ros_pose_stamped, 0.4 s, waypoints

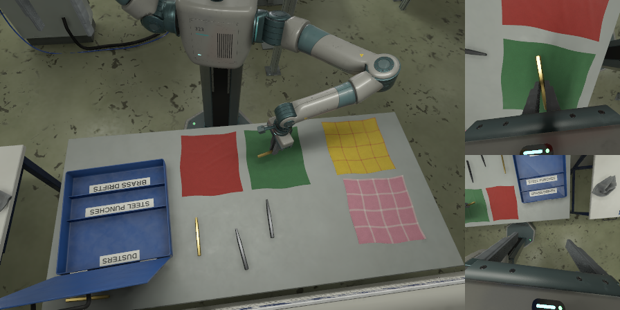R 432 -368 1490, 0 0 -100, 0 -100 0, 128. L 449 297 966, 1 0 -100, -87 -49 0, 13. Base. Camera 1045 143 2045, -45 -2 -89, -11 99 4
right_pose: {position: {x: 0.4321, y: -0.3679, z: 1.4904}, orientation: {x: -1.000, y: 0.000, z: 0.001, w: 0.001}}
right_gripper: {position: 0.1280}
left_pose: {position: {x: 0.4490, y: 0.2970, z: 0.9660}, orientation: {x: -0.863, y: 0.506, z: -0.003, w: 0.001}}
left_gripper: {position: 0.0132}
base: {forward: 0.0000, left: 0.0000, turn_left: 0.000}

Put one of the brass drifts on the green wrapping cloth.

right_pose: {position: {x: 0.4321, y: -0.3677, z: 1.4905}, orientation: {x: -1.000, y: 0.000, z: 0.000, w: 0.001}}
left_pose: {position: {x: 0.3871, y: 0.3103, z: 0.9560}, orientation: {x: -0.782, y: 0.623, z: -0.002, w: 0.000}}
left_gripper: {position: 0.0087}
